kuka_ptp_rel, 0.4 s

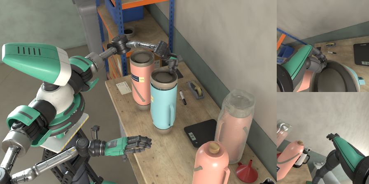R joints 110 71 -102 130 15 -36 85, 519 -128 1378, 71 29 -64, 59 24 77, 96, tips 15 -36 106, 21 130 107, 4 130 108, -13 131 105, -30 123 86. L joints 102 77 -81 101 60 -114 90, 422 487 1315, -1 -4 -100, -18 -98 4, 0, tips 15 -37 123, 23 -50 125, 5 -51 124, -10 -43 56, -22 -42 51. Torso joints 452. Camera 890 -788 2393, -35 65 -67, 90 44 -4

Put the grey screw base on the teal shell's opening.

R: PTP_REL {A1 -0.01, A2 -0.08, A3 0.00, A4 -0.06, A5 0.00, A6 -0.02, A7 0.01}
L: PTP_REL {A1 -0.66, A2 0.35, A3 -0.55, A4 2.08, A5 -1.97, A6 0.27, A7 1.25}
